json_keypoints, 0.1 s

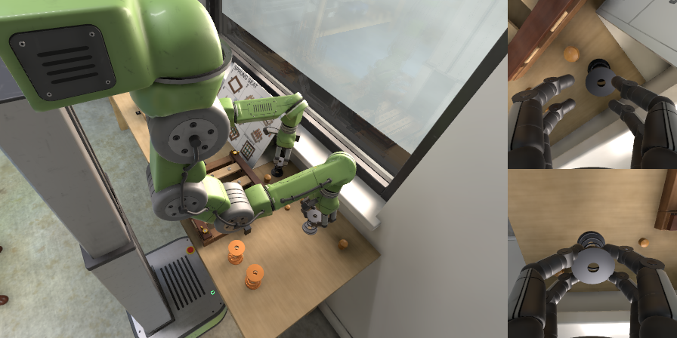R 461 -271 141, 0 0 -100, -1 100 0, 22, tips 20 -18 145, 18 21 145, -18 21 145, -18 -18 145. L 545 23 116, -1 0 -100, 68 73 -1, 46, tips 18 31 146, 18 -31 147, -18 -31 147, -18 31 147. Base. Camera -32 -522 911, 42 51 -75, 83 -54 9
{"right": {"points": [460.7, -271.8, 260.8, 461.1, -292.5, 140.7, 460.8, -250.1, 140.9], "thumb": [19.6, -17.8, 145.3], "index": [18.4, 20.5, 145.5], "middle": [-18.4, 20.8, 145.3], "ring": [-18.4, -18.3, 145.0]}, "left": {"points": [546.3, 22.7, 235.9, 568.0, 47.0, 115.8, 522.7, -1.3, 116.1], "thumb": [18.2, 31.4, 146.3], "index": [18.4, -30.8, 146.9], "middle": [-18.4, -31.5, 146.8], "ring": [-18.4, 31.0, 146.5]}, "base": [0.0, 0.0, 0.000]}

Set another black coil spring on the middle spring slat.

{"right": {"points": [448.7, -302.9, 260.8, 448.4, -317.1, 140.8, 448.1, -289.5, 140.7], "thumb": [18.5, 5.3, 134.4], "index": [18.4, -17.1, 125.7], "middle": [-18.4, -14.8, 126.6], "ring": [-18.4, 18.2, 124.5]}, "left": {"points": [555.9, 32.8, 236.8, 578.7, 55.8, 116.7, 532.6, 8.9, 117.0], "thumb": [18.2, 31.6, 146.3], "index": [18.4, -30.1, 146.1], "middle": [-18.4, -31.3, 146.7], "ring": [-18.4, 30.8, 146.6]}, "base": [-0.2, -0.1, 0.000]}
